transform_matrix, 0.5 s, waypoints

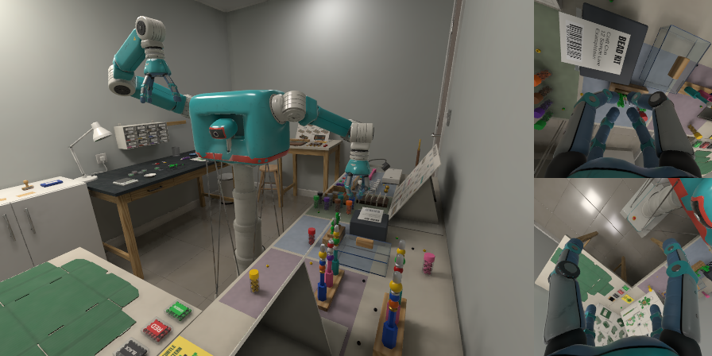R 349 -60 518, 0 0 -100, 0 100 0, 126, tips 0 -73 123, 72 0 123, 0 72 123, -72 0 123. L 77 550 166, 10 -1 -99, 44 89 4, 20, tips 0 17 123, 16 0 123, 0 -16 123, -17 0 123. Base. Camera 935 734 496, -80 -52 -29, -53 85 -5
right matrix: -1.000 0.000 -0.002 0.349 0.000 1.000 0.000 -0.060 0.002 0.000 -1.000 0.518; gripper: 0.126; thumb: 0.000 -0.073 0.123; index: 0.072 0.000 0.123; middle: 0.000 0.072 0.123; ring: -0.072 0.000 0.123
left matrix: -0.889 0.445 0.104 0.077 0.446 0.895 -0.010 0.550 -0.098 0.038 -0.994 0.166; gripper: 0.020; thumb: 0.000 0.017 0.123; index: 0.016 0.000 0.123; middle: 0.000 -0.016 0.123; ring: -0.017 0.000 0.123
base: 0.000 0.000 0.000

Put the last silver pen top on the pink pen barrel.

right matrix: -1.000 0.000 -0.001 0.349 0.000 1.000 0.000 -0.060 0.001 0.000 -1.000 0.518
left matrix: -0.929 0.347 0.131 -0.068 0.350 0.937 -0.002 0.544 -0.123 0.044 -0.991 0.121; index: 0.017 0.000 0.123; middle: 0.000 -0.017 0.123
